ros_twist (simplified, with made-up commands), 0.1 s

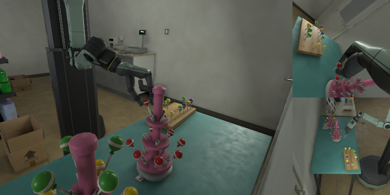R 496 132 183, 38 14 -92, 31 91 27, 11, tips 20 34 149, 22 73 150, 8 54 76, -14 52 67. Base. Camera 993 -219 418, -77 54 -35, 57 82 3

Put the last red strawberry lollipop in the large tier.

twist: {linear: {x: 0.099, y: -0.210, z: -0.055}, angular: {x: -0.08, y: -0.37, z: 0.20}}
gripper: {position: 0.000}
thumb: {thumb_x: 0.000, thumb_y: 0.000, thumb_z: 0.000}
index: {index_x: 0.000, index_y: 0.000, index_z: 0.000}
middle: {middle_x: 0.000, middle_y: 0.000, middle_z: 0.000}
ring: {ring_x: 0.000, ring_y: 0.000, ring_z: 0.000}
cmd_vel: {linear: {x: 0.000, y: 0.000}, angular: {z: 0.00}}
